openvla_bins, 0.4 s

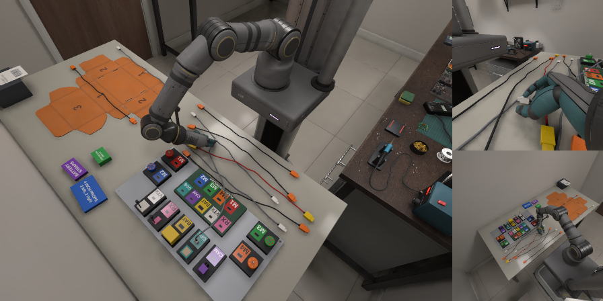R -58 -41 850, 39 -4 92, 82 46 -33, 11, tips 12 23 104, 13 57 106, 5 36 62. Base. Camera 696, 5 -57 -82

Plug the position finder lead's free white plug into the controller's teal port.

132 132 129 128 128 128 35 128 128 128 128 128 128 128 128 128 128 128 128
